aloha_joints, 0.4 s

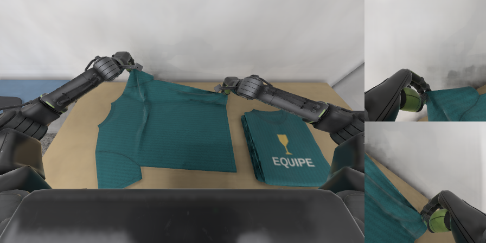R joints 66 53 -78 110 29 -63 67, 561 -220 88, 23 -1 -97, 97 0 23, 0, tips 15 50 120, 19 59 126, 3 57 126, -12 51 122, -28 53 109. L joints 64 48 -65 96 20 -55 61, 660 261 163, 47 4 -88, -88 -6 -47, 0, tips 13 -49 121, 24 -54 124, 4 -57 126, -12 -50 122, -27 -53 110. Torso joints 393. Base. Head 0 57. Camera 93 0 548, 54 0 -84, 0 -100 0
[1.115, 0.846, -1.128, 1.667, 0.354, -0.961, 1.062, 0.00, 0.013, -0.049, 0.121, 0.024, -0.054, 0.124, 0.004, -0.057, 0.126, -0.012, -0.050, 0.122, -0.027, -0.053, 0.110, 1.151, 0.930, -1.354, 1.912, 0.507, -1.096, 1.175, 0.00, 0.015, 0.050, 0.120, 0.019, 0.059, 0.126, 0.003, 0.057, 0.126, -0.012, 0.051, 0.122, -0.028, 0.053, 0.109, 0.393, 0.000, 0.000, 0.000, 0.001, 1.001]

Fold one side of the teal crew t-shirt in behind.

[1.067, 0.952, -1.098, 1.877, 0.347, -1.052, 1.114, 0.00, 0.020, -0.075, 0.104, 0.020, -0.036, 0.115, 0.004, -0.046, 0.120, -0.012, -0.051, 0.122, -0.027, -0.053, 0.110, 1.137, 0.938, -1.353, 1.929, 0.474, -1.093, 1.194, 0.00, 0.021, 0.076, 0.104, 0.019, 0.036, 0.115, 0.005, 0.045, 0.120, -0.012, 0.051, 0.122, -0.028, 0.053, 0.109, 0.393, 0.000, 0.000, 0.000, -0.001, 1.001]
